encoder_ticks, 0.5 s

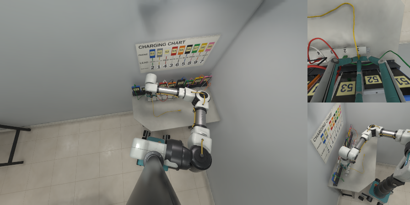R joints 74 11 -88 105 72 -92 18, 478 127 82, 3 3 -100, 25 97 4, 1, tips 0 -5 200, 6 5 200, -6 5 200. Torso joints 429. Base. Camera 37 8 1078, 35 7 -93, 20 -98 0
2887,2170,1051,3243,2865,1005,2255,1,0,-5,200,6,5,200,-6,5,200,429,0,0,2048

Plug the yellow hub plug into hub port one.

2884,2169,1047,3238,2866,1005,2251,25,0,16,192,-17,-10,189,19,-10,189,429,0,0,2048
